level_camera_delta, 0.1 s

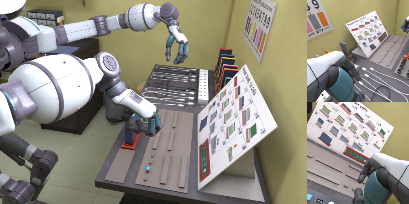R -18 480 613, 3 100 -1, 95 -3 -31, 5, tips 24 40 133, 27 76 135, 9 54 91. L 116 408 1155, -21 95 -22, -73 0 68, 30, tips 21 -32 153, 30 -83 155, 6 -83 154. Base. Camera 578, 2 50 87, 100 -4 0

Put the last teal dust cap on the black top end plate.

R515519455500500501501t500500500i500500500m500500501 L500500500500500500499t500499500i500500500m500500501 B500500500
